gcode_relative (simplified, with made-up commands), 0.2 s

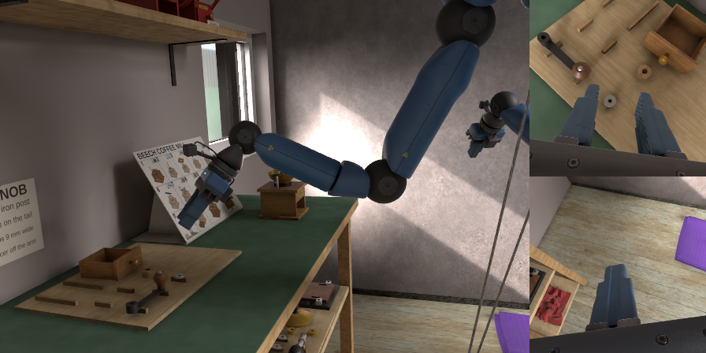R 495 -172 981, 69 -12 -71, -17 -99 1, 0. L 256 798 948, 5 65 -76, 100 -7 0, 40. Base. Camera -760 917 1219, 94 -28 -18, -30 -95 -6

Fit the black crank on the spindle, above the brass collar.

T1 G91 G1 X0.0 Y0.0 Z0.0 A0.0 B0.0 C0.0 S1.1
T2 G91 G1 X-34.4 Y32.0 Z-8.0 A-0.1 B-0.1 C2.8 S40.4
